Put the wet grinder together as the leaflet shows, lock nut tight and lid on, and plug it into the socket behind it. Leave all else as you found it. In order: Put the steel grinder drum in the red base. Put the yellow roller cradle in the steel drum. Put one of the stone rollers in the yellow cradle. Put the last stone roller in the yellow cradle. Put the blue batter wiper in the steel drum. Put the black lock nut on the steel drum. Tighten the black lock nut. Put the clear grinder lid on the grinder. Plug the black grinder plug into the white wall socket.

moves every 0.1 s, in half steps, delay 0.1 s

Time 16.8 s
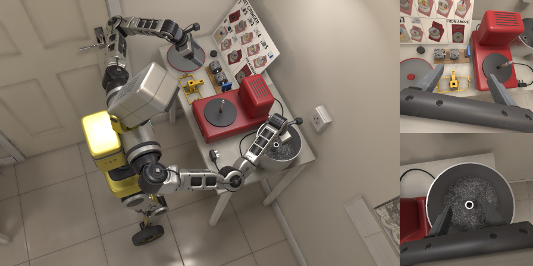C562 R616836426536591519548500412060e551803362 L520800505561579507512500401089e428788529

R500502500500500500494
R502528500 L502500498
R502570500500500500496
R502596500
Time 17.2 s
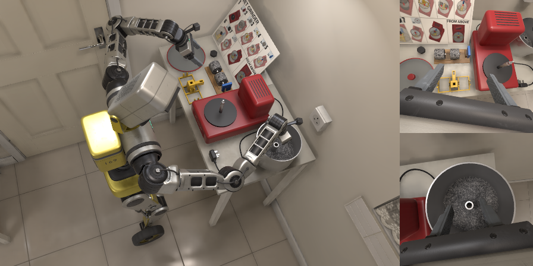C562 R616837426536591519547500412054e551804362 L520800504561579507512500401089e429788529

R502596500502502500500
R500582500
R500568500500500500500
R500544502
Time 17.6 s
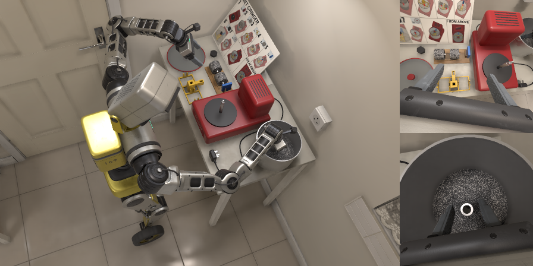C562 R616855426536591519547501412050e548812362 L521800504561579507512500401089e429789529

R500520502
R500504500
hold
R500500498500500500460
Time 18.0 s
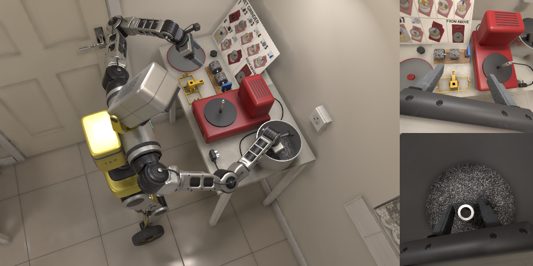C562 R616863426536591519547500412050e547813363 L521800504561579507512500401089e429789529

R500500498500500500460
R500500500500500500460
R500500500500500500490
R500500500500500500490
R500500500500500500490
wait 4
R496470498500496500500 L492556506498490506491
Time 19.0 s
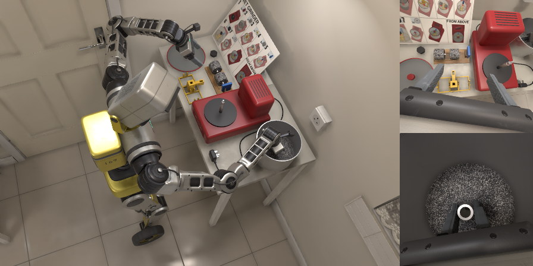C562 R616863426536591519547500412027e547814363 L521800504561579507512500401089e429789529

R490438498500492500500 L482612512498480512481
R486404498502490498500 L476636514496478512500
R480384502504488496500e512476476 L472632514498478512490
R468378498502488496500 L472632516498476512500
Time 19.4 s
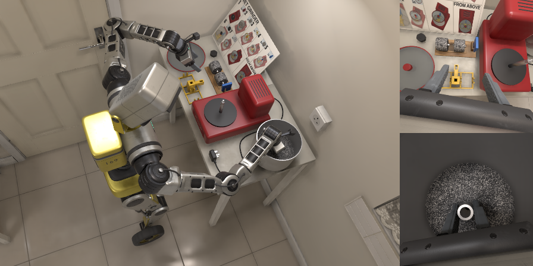C562 R614856425533592520551500414027e548812360 L519818506555583512523499403070e424791528

R458382498502490496500 L476624512498478510500
R446382494504490496500 L482578508498486506500
R436386492504488498500 L490528502500494502500
R434380492504488498500
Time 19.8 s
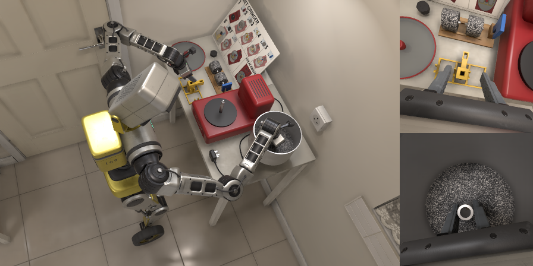C562 R607839424532592521556499417027e550808354 L514842509547587518536500407060e422795527

R434382494502490496500
R432388498502490496500 L498498500
R430396508504488498500e510456492
R430410524504488498500e512440492
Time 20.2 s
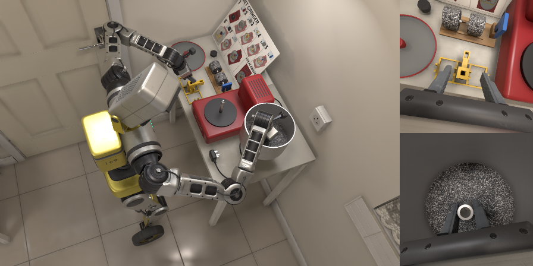C562 R592817422530592524563500423027e552802350 L514843509546587519537500407060e422795527

R430426540502488496500e512430498
R430446560502488496500e510432518
R430460576504488498500e506448542
R428472586502490498500e500474566
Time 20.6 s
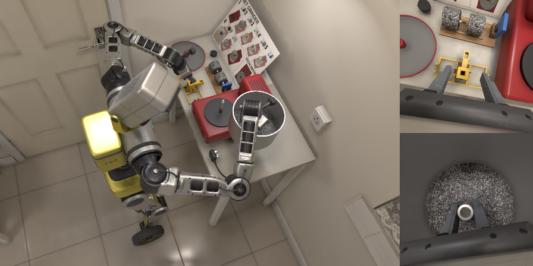C562 R578806429528592527570500428027e554790351 L514843509546587519537500407060e422795527

R428478590502490498500e496482574
R428484592502488498500
R430486592504488498500
R434484588504490498500
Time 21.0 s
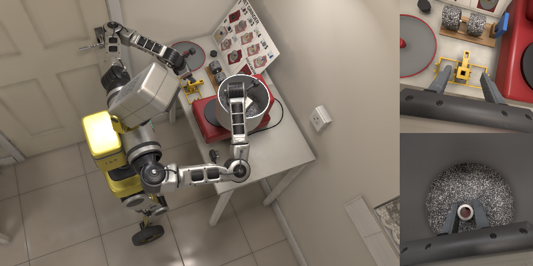C562 R563805448526592529575500434027e553786367 L514843509546587519537500407060e422795527

R438490576502490498500
R458506550
R480518522
R496514502
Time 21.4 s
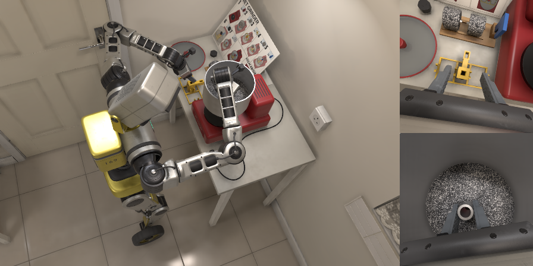C562 R550805464524592532579501439027e549784381 L514843509546587519537500407060e422795527

hold
hold
hold
hold
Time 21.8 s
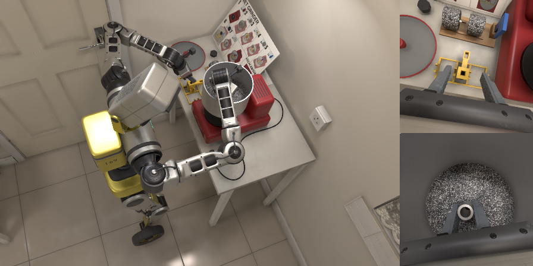C562 R550809465524592532579500439027e549786381 L514843509546587519537500407060e422795527

hold
R498488496
R496486496 L498498498
R496486496
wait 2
